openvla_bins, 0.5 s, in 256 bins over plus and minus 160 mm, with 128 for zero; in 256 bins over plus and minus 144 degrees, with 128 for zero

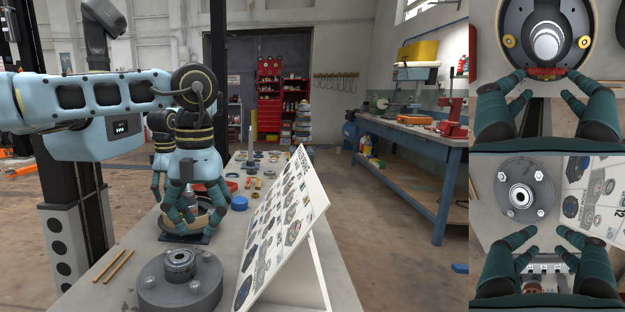R -60 112 427, 1 97 25, 99 3 -16, 27, tips 19 -21 131, 19 22 131, -19 21 131, -19 -21 131. L -197 114 762, 1 97 25, -15 25 -96, 60, tips 18 38 131, 19 -39 131, -19 -31 131, -19 31 131. Base. Camera 1258, -1 -97 -25

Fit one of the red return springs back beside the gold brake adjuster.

128 128 128 128 128 128 61 128 128 128 128 128 128 128 128 128 128 128 128 128 129 128 128 128 128 104 128 130 129 128 126 128 128 125 129 128 131 129 128 128 128
